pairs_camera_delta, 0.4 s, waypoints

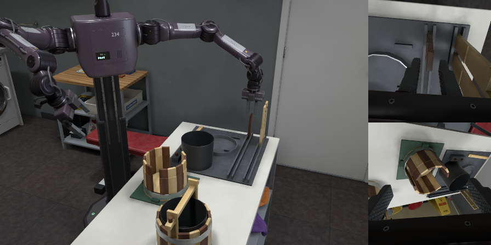R -373 -3 1263, 44 57 70, -3 -77 64, 110. L 367 -62 1843, 1 89 45, 92 16 -34, 27. Base. Camera 1778, -1 -89 -45

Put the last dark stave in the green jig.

R: position x=+0 y=+0 z=+0 | L: position x=+1 y=+35 z=+17 rotation rx=+0.0 ry=+0.0 rz=+0.1 grip=-27 | base forward=+0 left=+0 turn_left=+0.0
